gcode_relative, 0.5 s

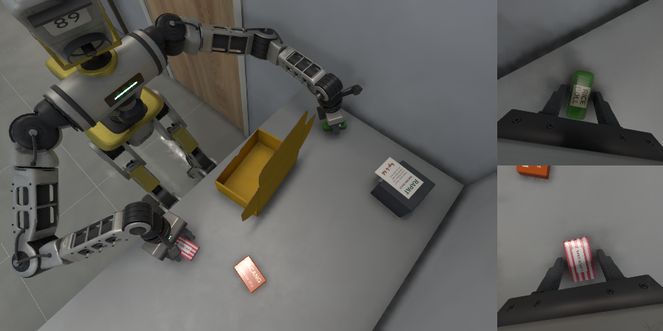R 439 -199 17, 30 5 -95, 16 -99 0, 61. L 558 435 18, 23 23 -94, 71 -71 0, 51. Base. Camera 683 -156 785, -31 32 -90, 77 63 -4

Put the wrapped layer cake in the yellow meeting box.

T1 G91 G1 X0.0 Y0.1 Z-0.4 A0.0 B0.0 C0.0 S41.7
T2 G91 G1 X0.0 Y-0.1 Z0.1 A-0.1 B-0.2 C0.0 S33.0
